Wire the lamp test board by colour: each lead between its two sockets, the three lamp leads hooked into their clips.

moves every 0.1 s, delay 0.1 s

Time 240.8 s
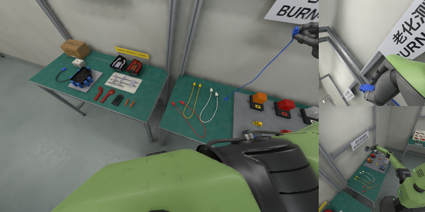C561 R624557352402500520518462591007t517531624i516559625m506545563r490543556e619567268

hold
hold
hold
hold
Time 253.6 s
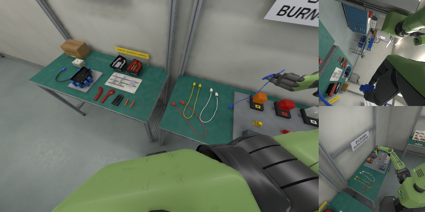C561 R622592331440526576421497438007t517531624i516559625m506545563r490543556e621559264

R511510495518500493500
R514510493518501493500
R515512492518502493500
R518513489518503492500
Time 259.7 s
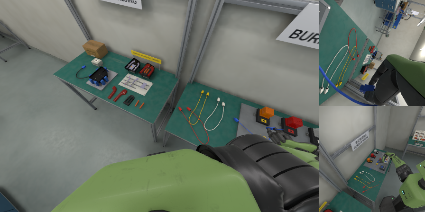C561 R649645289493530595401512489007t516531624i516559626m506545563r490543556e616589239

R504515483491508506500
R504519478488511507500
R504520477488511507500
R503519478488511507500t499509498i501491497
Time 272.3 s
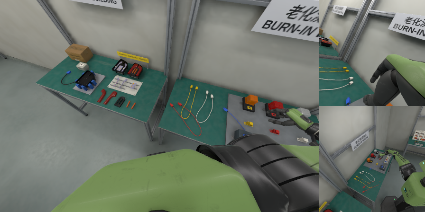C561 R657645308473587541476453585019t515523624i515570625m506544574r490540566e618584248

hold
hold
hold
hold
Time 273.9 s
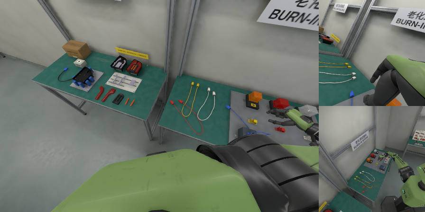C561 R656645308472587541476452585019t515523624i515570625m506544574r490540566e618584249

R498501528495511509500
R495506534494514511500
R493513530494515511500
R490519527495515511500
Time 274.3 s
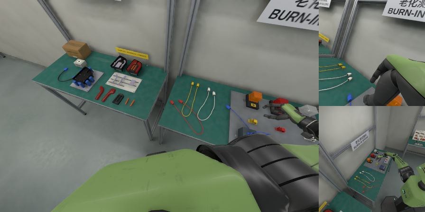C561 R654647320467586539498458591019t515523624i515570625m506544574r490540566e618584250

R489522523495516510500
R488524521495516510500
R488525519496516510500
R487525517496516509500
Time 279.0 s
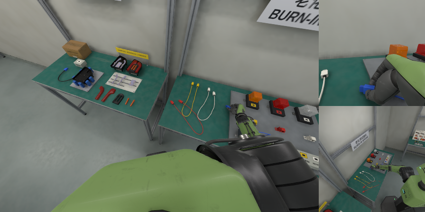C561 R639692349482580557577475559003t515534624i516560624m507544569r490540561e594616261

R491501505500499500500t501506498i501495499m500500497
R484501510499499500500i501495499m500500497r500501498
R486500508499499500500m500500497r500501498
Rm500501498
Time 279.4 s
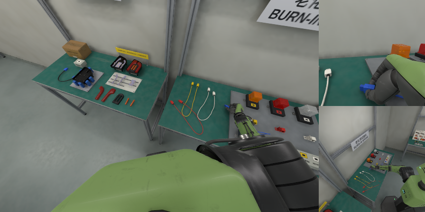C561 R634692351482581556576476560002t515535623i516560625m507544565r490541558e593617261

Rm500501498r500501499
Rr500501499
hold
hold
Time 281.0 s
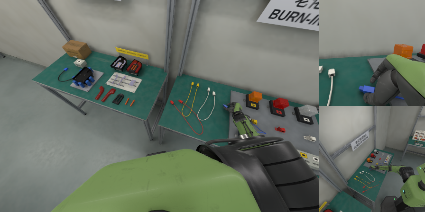C561 R634692352481581556576476560016t516526624i515570626m506543572r490541563e593617260

Rt498494501m500500501
Rt498494501
Rm500500501
Rt498494500
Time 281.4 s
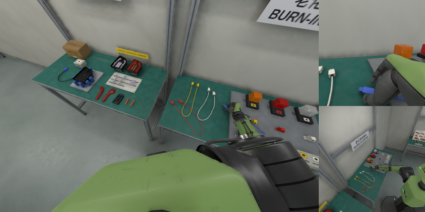C561 R634692352481581556576476560017t516524624i515570626m506543573r490541566e593617260

R500499499501501502500t497491500i500502499
R500492497502503507500
R499485495502505511500t497493500i500502500
R496481494502505513500t500501500
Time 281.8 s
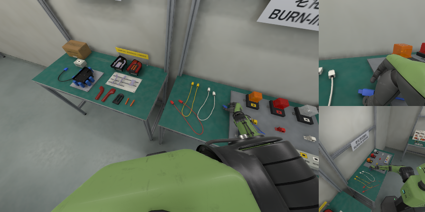C561 R634689351478579558579480558025t514517624i515571625m506543574r490541566e596615256

R494483494502504511500t501504500
R496490497501502507500t502505500
hold
hold
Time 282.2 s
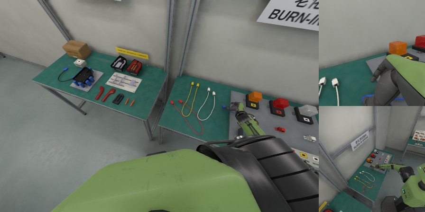C561 R632684349471574561584489553023t515520624i515572626m506543574r490541566e600612252

Rt500501500
R499502500
R499508500e500508500
R499516500e501516499
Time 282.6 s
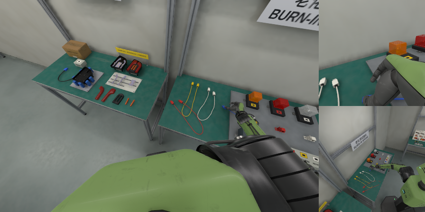C561 R632684349471574561584489553022t515521624i515572626m506543574r490541566e600613252

R500521500e501522499
R501520500e501521500
R501516500e500516500
hold
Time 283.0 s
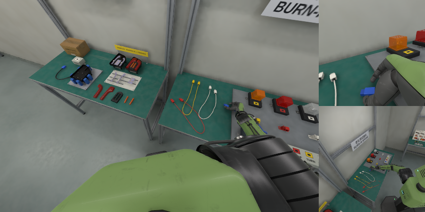C561 R632684349471574561584489554021t517522624i515572626m506543574r490541566e601613251

hold
Rt496498500
hold
Rt495498500
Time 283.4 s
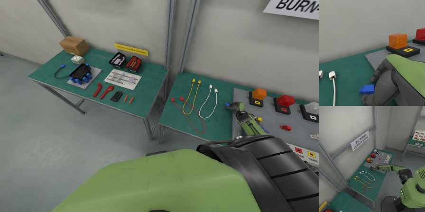C561 R632683349470574561584489554020t518523624i515572626m506543574r490541566e601612251

Rt496503501i500494500
hold
Rt497503500i500494499
Rt497506500i500494500
R501504502t497506499i500495500
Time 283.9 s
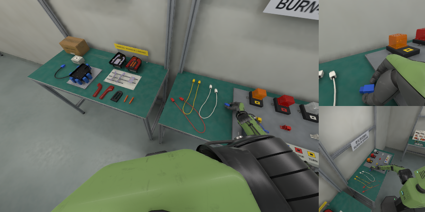C561 R632683349470574561584489554015t518525625i515566625m506543574r490541566e601612251

Ri500496500
Rt497506500i501494500
Rt496505500i500494500
Rt496505500
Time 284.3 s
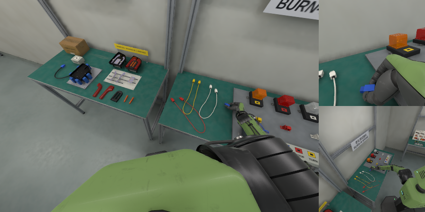C561 R632683349470574561584489554008t519529625i516561626m506543574r490541566e601612251

Rt497505498i501495498
Rt497512496i502488495m500500497r500500498
Rt498519493i503482492r500500497
Rt498520493m500500497
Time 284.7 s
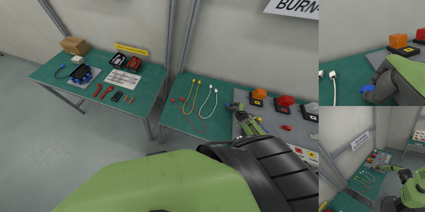C561 R632683349470574561584489554006t519529625i516558625m506543573r490541565e601612251

Rm500500497r500500497
Rm500500497r500500497
Rm500500497
Rm500500497r500500497
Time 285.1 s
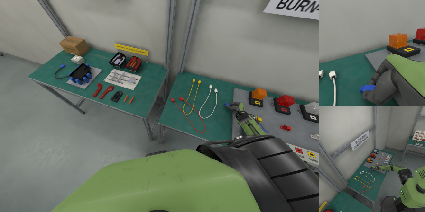C561 R632683349471574561584489554005t519530624i516558625m507544569r490541561e601612251

hold
Rm500500497r500501497
R501501500
R501495500498501499500m500500497r500501498
R502487500497501498500
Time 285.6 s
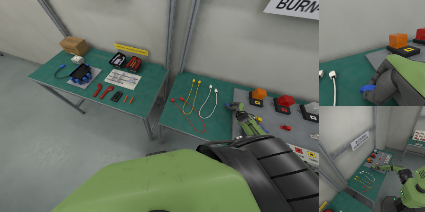C561 R632683349471575560584490553005t518531624i516558625m507544565r490542557e601611250

R501477503496502496500t499513496i502488496m500501498r500501499
R499472503494503494500t499508498i501492498r500501499
R498469505493505492500m500501499
R500470506493507491500t500509498i502491497
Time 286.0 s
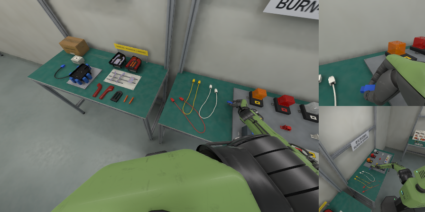C561 R632673350480581555585487550007t517530624i516559626m507545563r490543556e608603248

R502471506493508489500t501512497i502488496
R504474505493509488500t501510498i502491497
R507477503492510487500t501509498i501492498
R510479502492511488500
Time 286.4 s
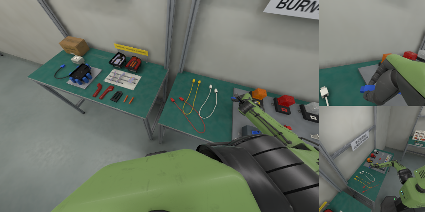C561 R635662352500588548588477541007t518530625i516559626m507545563r490543556e611598250

R513479501491512488500
R515479501490512489500
R515477500490512490500
R516474499489512491500
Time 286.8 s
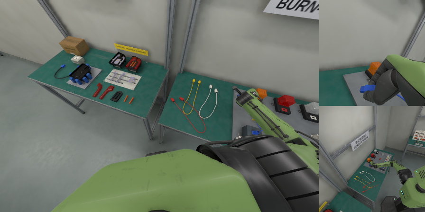C561 R641654352521592534590468530007t518530625i516559626m507545563r490543556e610599255

R517471498488513492500
R518469496488513493500
R520467493487513494500
R521464490487513495500
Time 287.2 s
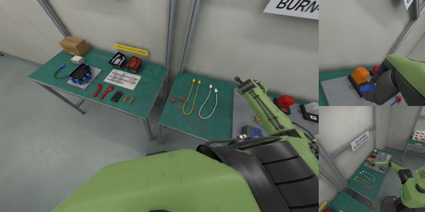C561 R649642349535593513591463519007t518530625i516559626m507545563r490543556e608598264

R521462488487513496500
R522459485487512497500
R522457482486512498500
R520459481488511500500
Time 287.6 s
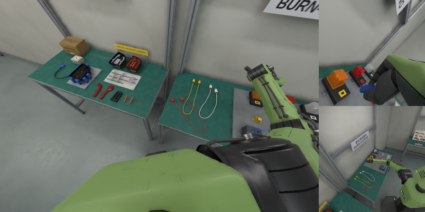C561 R658625343539591489592462510007t518530625i516559626m507545563r490543556e609593271

R512474487492507500500
R505490494
Rt501510497i501491497
Rt502509497i501492497
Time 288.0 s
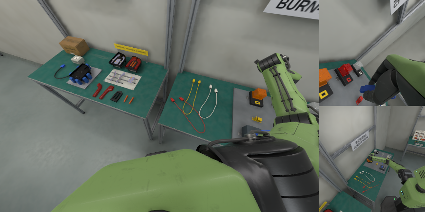C561 R662619339538590480593463507007t518530625i516559626m507545563r490543556e610590273

hold
hold
hold
Rt499508498
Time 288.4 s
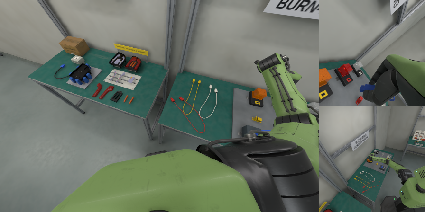C561 R662619339538590480592463507006t520531624i516559625m507545563r490543556e610590273

hold
B504500494
B513500481
B523499469
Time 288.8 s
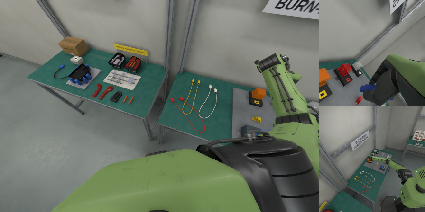C561 R662619340538590480592463507006t519531624i516559625m507545563r490543556e610590274

B524499470
R500502502 B516500485
R499500500
hold
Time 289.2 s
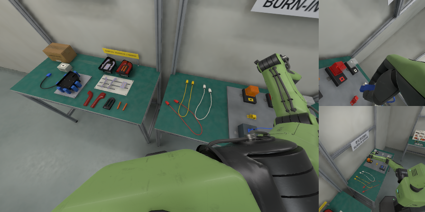C561 R661619339538590480593463507006t519531624i516559625m507545563r490543556e610590272

hold
R500499499
hold
hold
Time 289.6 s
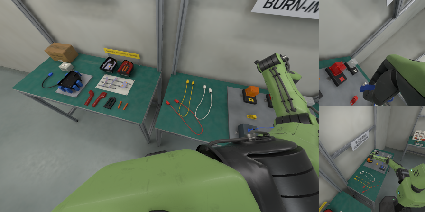C561 R661619339538590480592463507006t519531624i516559625m507545563r490543556e610590273

hold
hold
hold
hold
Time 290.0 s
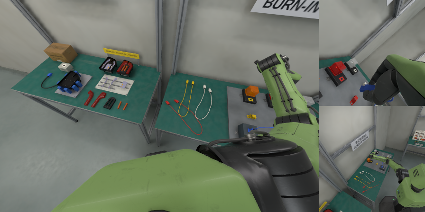C561 R662619339538590480592463507006t519531624i516559625m507545563r490543556e610590273

hold
hold
R499501499
R500506500e500507500
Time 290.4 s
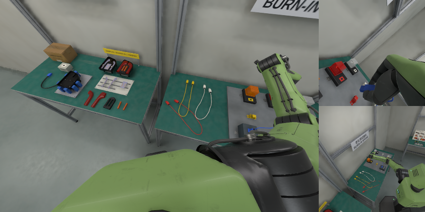C561 R661619339538590480592463507006t519531624i516559625m507545563r490543556e610590273

R500514500e500515500
R500522500e500522500
R500527500e500524499
R500528500e499525499
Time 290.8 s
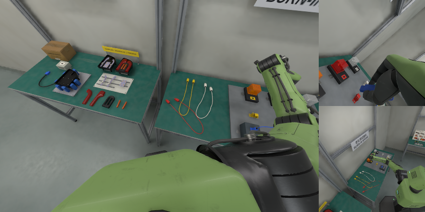C561 R661620339538590480592463507006t519531624i516559625m507545563r490543556e610590273

R499525500e500524500
R499524501e500524500
R499524501e500524500
R500523500e500523500
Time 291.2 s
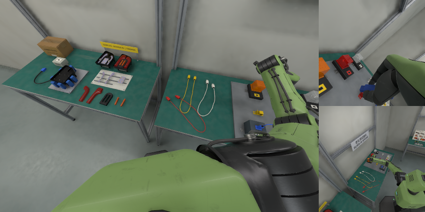C561 R661620339538590481593463507006t519531624i516559625m507545563r490543556e610589273

R500520500e500522500
R500515500e501520501
R500508500
Rt498508498i501491497
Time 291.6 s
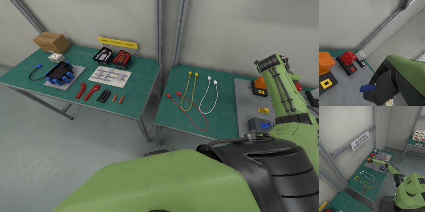C561 R661619339538590480592463507006t519531624i516559625m507545563r490543556e610590273

hold
hold
hold
hold
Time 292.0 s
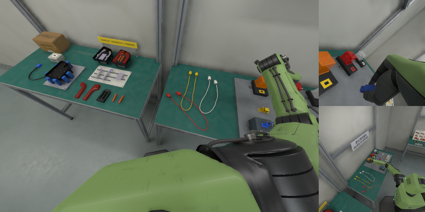C561 R662619339538590480592463507007t518530624i516559625m507545563r490543556e610590273

R499500500
hold
hold
R507497493497503501500
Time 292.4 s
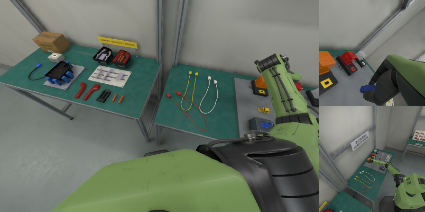C561 R661619339538590480592463507007t518530624i516559625m507545563r490543556e610590273

R517493482492507503500
R525491473488511504500
R526493467487512505500
R526495464487512506500t501511498i502490497
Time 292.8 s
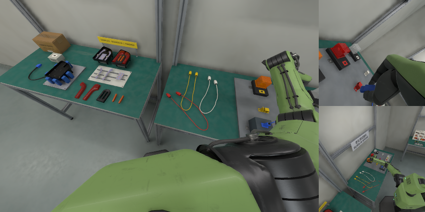C561 R670616329530588463595468500007t518530624i516559625m507545563r490543556e610586275

R525497461487511507500t501513497i502488496
R524498459487511507500t501514496i502486495
R523500456488511507500t500516495i502484494
R522504453488511507500t500517494i503482493
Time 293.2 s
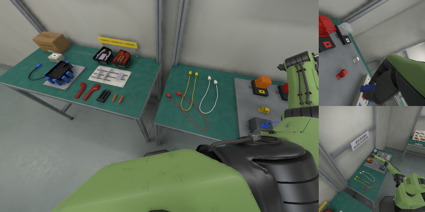C561 R679615312513582445597477489006t519531625i516559625m507545563r490543556e612582276

R520507452489510507500t500518494
R517511453490509508500
R514515453490509508500
R509523457492507508500
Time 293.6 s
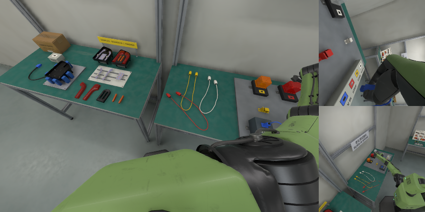C561 R686619292496574433597486478005t519531624i516559625m507545563r490543556e613579276

R505531462494505507500
R501533474497502506500
R499530488499499503500
R499520497501498501500
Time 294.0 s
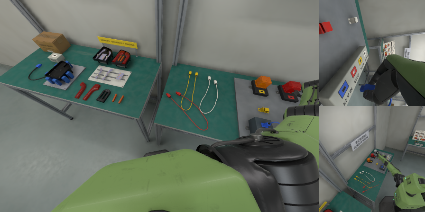C561 R687632280487569429597493475005t519531624i516559625m507545563r490543556e611582277

R499509500t500512496i502487495
Rt499507498i501491497
hold
Ri501492498
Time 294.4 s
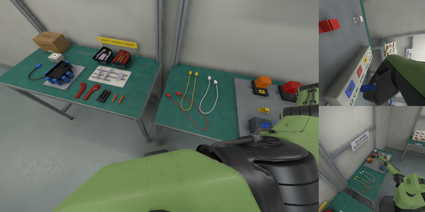C561 R687634280487570429597493476007t519530625i516558625m507545563r490543556e611583278

Rt500509498
hold
R500499500500500500500
hold
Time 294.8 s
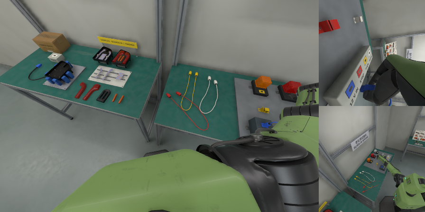C561 R687634280487570429597493476006t519531625i516559626m507545563r490543556e611583278

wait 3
R498505500497498500500
R496511500495495499500
R496515500496495499500
R498514500
